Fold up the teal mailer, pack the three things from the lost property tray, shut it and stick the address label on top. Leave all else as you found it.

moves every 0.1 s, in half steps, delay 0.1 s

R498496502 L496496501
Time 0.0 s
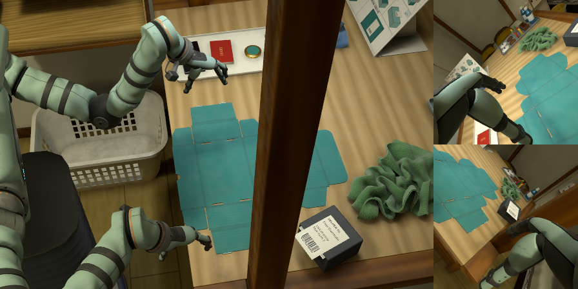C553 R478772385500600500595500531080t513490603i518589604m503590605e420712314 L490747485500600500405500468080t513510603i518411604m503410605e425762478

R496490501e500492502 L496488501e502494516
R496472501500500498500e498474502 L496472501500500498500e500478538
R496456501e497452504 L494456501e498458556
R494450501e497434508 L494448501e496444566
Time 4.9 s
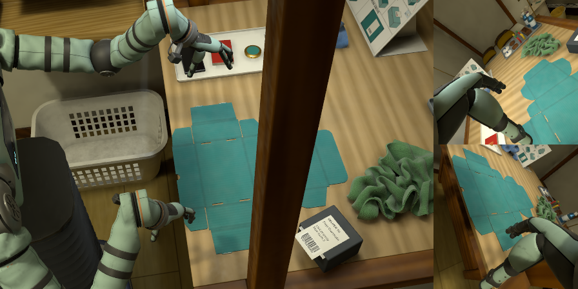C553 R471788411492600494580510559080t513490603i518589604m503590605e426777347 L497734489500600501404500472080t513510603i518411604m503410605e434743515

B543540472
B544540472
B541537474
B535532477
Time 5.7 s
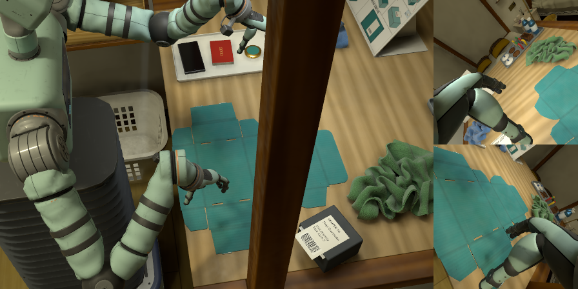C553 R489788432490599495587511548080t513490603i518589604m503590605e433777370 L526735506500600500401500485080t513510603i518411604m503410605e462743535

hold
hold
hold
hold
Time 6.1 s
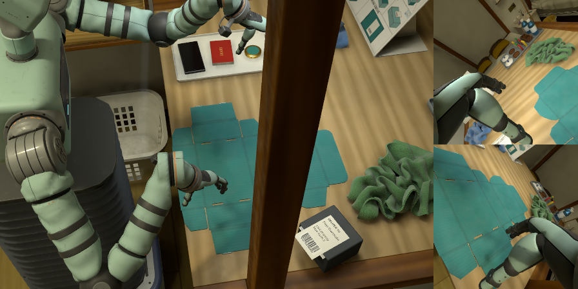C553 R488788430491599495587510548080t513490603i518589604m503590605e433777370 L524734504500600501401500485080t513510603i518411604m503410605e462743535

hold
hold
hold
hold
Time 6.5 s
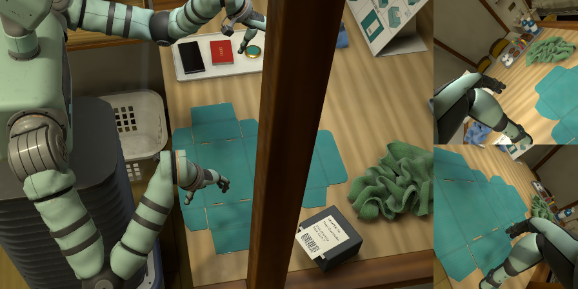C553 R489788431491599495587511548080t513490603i518589604m503590605e433777370 L525735505500600500401500485080t513510603i518411604m503410605e462743535

E501502
E512517
E528539
E540555
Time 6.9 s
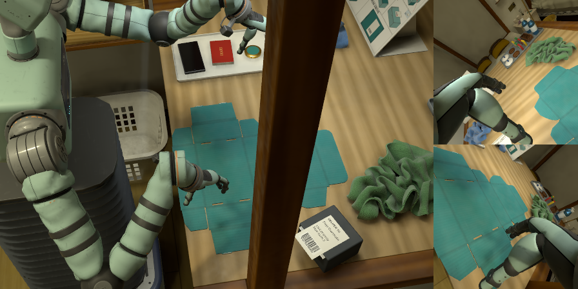C553 R489788431491599495587510548080t513490603i518589604m503590605e433777370 L525735505500600500401500485080t513510603i518411604m503410605e462743535

E537551
hold
hold
hold
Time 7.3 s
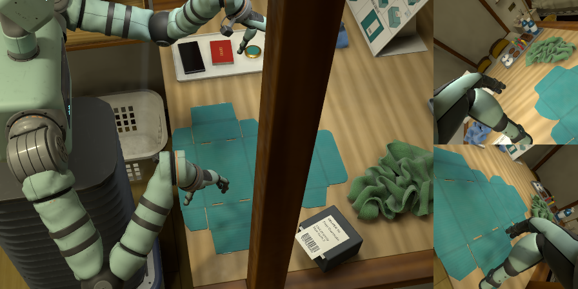C553 R488788431491599495587510548080t513490603i518589604m503590605e433777370 L525735505500600500401500485080t513510603i518411604m503410605e462743535

hold
hold
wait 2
R517500493 L481532519500508502500e490524541
R537504485 L466568535499516504500e474556563
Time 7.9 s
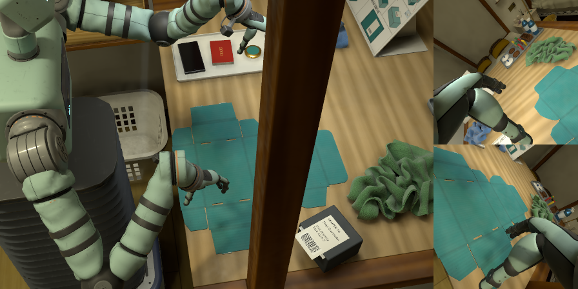C553 R488788431491599495587510548080t513490603i518589604m503590605e433777370 L525735505500600500401500485080t513510603i518411604m503410605e462743535

R543506486 L461582543499518506500e463570555
R543506484 L459582542499518506500
R543506480 L459582540501518506500
R543506480 L460582538501518508500
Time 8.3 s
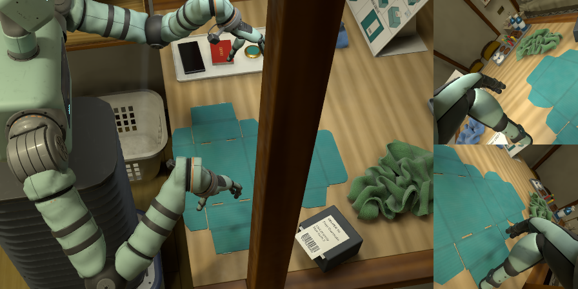C553 R498790428490599495587511548080t513490603i518589604m503590605e435777372 L517751513497600500400497497080t513510603i518411604m503410605e455757548

R543506482 L462582539499518508500
R543508484 L464582537499518506500
R543510484e518504517 L466586535501516504500
R541514486e515506519 L469588532501514504500
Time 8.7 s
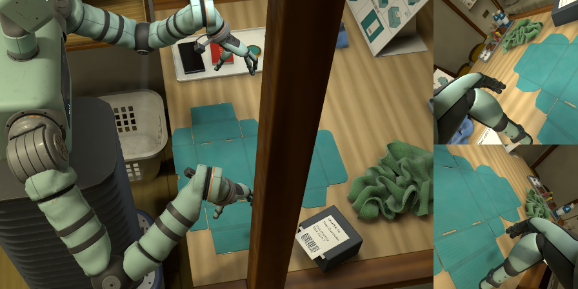C553 R509793423490599495587511548080t513490603i518589604m503590605e440776374 L508772522493600501401492512080t513510603i518411604m503410605e439773558

R536520487e513506518 L476588525499510504500
R534526491 L481592517499506504500
R527534496 L487594508500504502500
R518536501 L493588503
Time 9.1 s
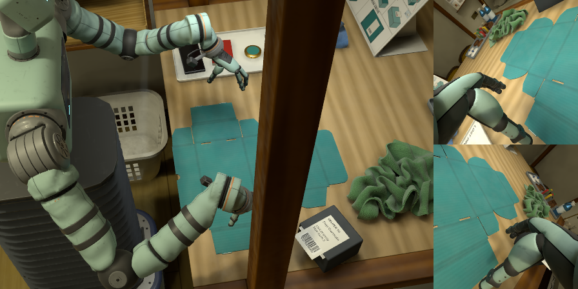C553 R517799420490599495587511548080t513490603i518589604m503590605e442778378 L504793526490599502402490519080t513510603i518411604m503410605e427782561

R510522503 L496554501
R502506502 L496516499
L498498500
hold
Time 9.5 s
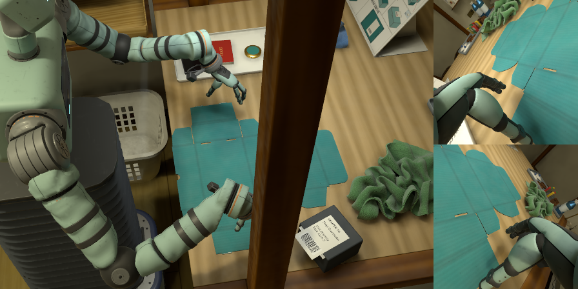C553 R520803421491599495587511548080t513490603i518589604m503590605e442779379 L503803526490599502403490520080t513510603i518411604m503410605e424784561

hold
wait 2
L498494502
hold
hold
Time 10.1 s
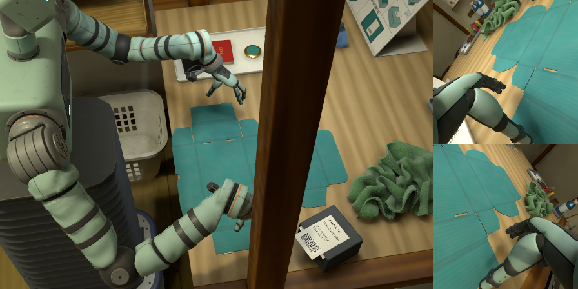C553 R520803421491599495587510548080t513490603i518589604m503590605e442779379 L503803526490599502402490520080t513510603i518411604m503410605e424784561

L498496500
hold
Le503494509
Le509478532
Le514464551
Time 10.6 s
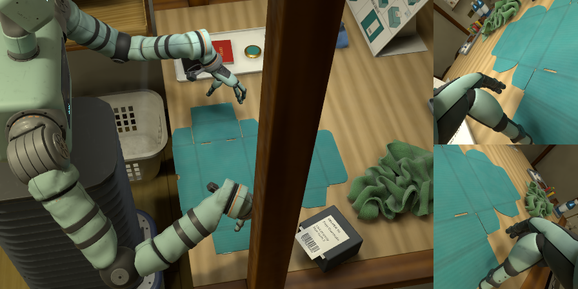C553 R520803420491599495587510548080t513490603i518589604m503590605e442779379 L503802526490599502402490520080t513510603i518411604m503410605e425782564

Le516456553
Le513468536
hold
hold
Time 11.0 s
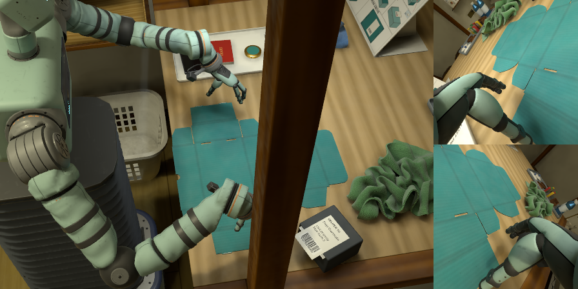C553 R520803421491599495587511548080t513490603i518589604m503590605e442779379 L503803526490599502402490520080t513510603i518411604m503410605e427776572

hold
hold
R496534499 L494536499
R492568499 L492570499
R492562501 L494562499
